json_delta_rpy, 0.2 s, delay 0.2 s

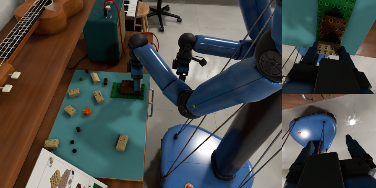R 191 -216 741, 0 0 -100, 0 -100 0, 94. L 393 -145 773, 0 0 -100, 1 -100 0, 62. Base. Camera 331 559 1510, 4 -65 -76, -100 -8 1

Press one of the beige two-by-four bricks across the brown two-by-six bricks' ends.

{"left": {"position": {"x": 0.0, "y": -0.2, "z": 0.6}, "rotation": {"roll": -0.3, "pitch": -0.1, "yaw": 0.2}, "grip": 0.79}}
